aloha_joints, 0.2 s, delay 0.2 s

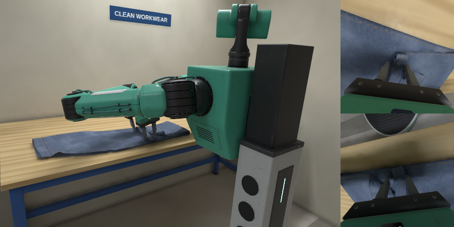R joints 91 -6 -101 93 87 -93 98, 454 128 834, 9 -23 -97, -1 97 -24, 44. L joints 77 39 -81 99 -89 83 59, 578 128 838, -8 -23 -97, 1 -97 23, 44. Torso joints 543. Base. Camera -524 703 1248, 79 -56 -25, -57 -82 5
[1.341, 0.673, -1.416, 1.733, -1.562, 1.448, 1.035, 0.40, 1.592, -0.107, -1.759, 1.618, 1.524, -1.626, 1.709, 0.40, 0.543, 0.000, 0.000, 0.000]

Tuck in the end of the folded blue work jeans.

[1.411, 0.579, -1.490, 1.702, -1.621, 1.591, 1.120, 0.55, 1.560, 0.013, -1.704, 1.739, 1.458, -1.494, 1.732, 0.55, 0.543, 0.000, 0.000, 0.000]
